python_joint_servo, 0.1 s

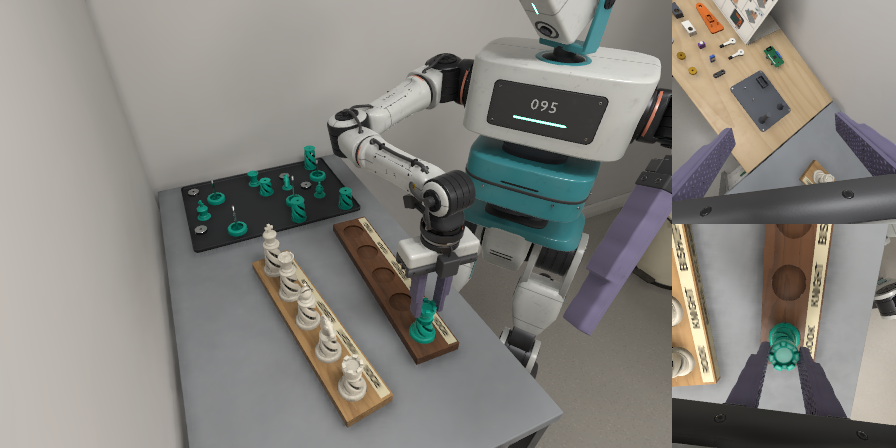R joints 81 19 -81 85 81 -96 -166, 492 -60 904, 0 0 -100, -77 64 0, 36. L joints 116 23 -89 50 93 -80 59, 701 186 1220, 55 -14 -82, 38 -83 40, 128. Torso joints 353. Camera 1008 80 1506, -65 -44 -62, -55 84 -1
right.servo_j([1.419, 0.324, -1.406, 1.475, 1.417, -1.675, -2.893])
right.gripper.move(0.036)
left.servo_j([2.027, 0.398, -1.548, 0.874, 1.624, -1.402, 1.027])
left.gripper.move(0.128)
torso.move(0.353)

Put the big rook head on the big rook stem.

right.servo_j([1.405, 0.324, -1.409, 1.472, 1.404, -1.666, -2.847])
right.gripper.move(0.026)
left.servo_j([2.026, 0.398, -1.548, 0.872, 1.624, -1.402, 1.026])
